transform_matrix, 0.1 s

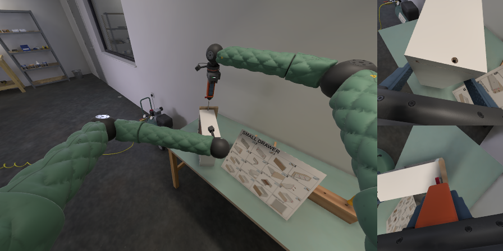R 920 -140 461, 6 0 -100, 100 1 6, 42. L 679 -131 245, 75 0 -66, 0 -100 0, 100. Base. Camera 148 -2 803, 78 0 -62, 0 -100 0
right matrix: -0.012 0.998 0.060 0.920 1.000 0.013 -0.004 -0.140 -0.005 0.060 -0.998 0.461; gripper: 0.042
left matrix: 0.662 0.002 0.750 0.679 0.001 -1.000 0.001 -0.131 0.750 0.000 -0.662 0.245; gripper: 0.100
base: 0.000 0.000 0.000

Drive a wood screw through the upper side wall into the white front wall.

right matrix: -0.002 0.998 0.061 0.921 1.000 0.001 0.001 -0.140 0.001 0.061 -0.998 0.444; gripper: 0.032
left matrix: 0.661 0.003 0.750 0.679 0.002 -1.000 0.003 -0.131 0.750 -0.001 -0.661 0.246; gripper: 0.090
